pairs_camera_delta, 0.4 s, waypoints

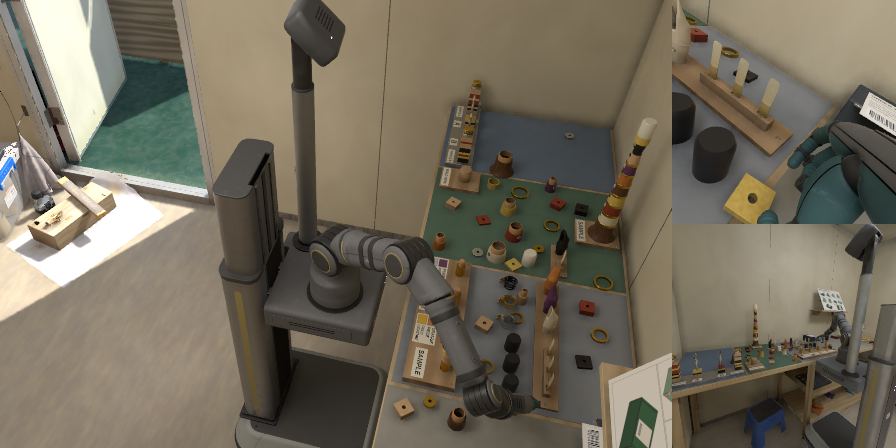R 401 414 1411, 2 40 92, 100 4 -4, 28, tips 13 11 91, 13 67 92, 5 36 62. Base. Camera 1318, 1 -71 -70

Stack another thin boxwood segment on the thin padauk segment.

position x=+2 y=+15 z=+37 rotation rx=+0.0 ry=-0.7 rz=-0.7 grip=-3 thumb thumb_x=+0 thumb_y=+3 thumb_z=+0 index index_x=+0 index_y=-3 index_z=+0 middle middle_x=+0 middle_y=+0 middle_z=+0 | base forward=+0 left=+0 turn_left=+0.0
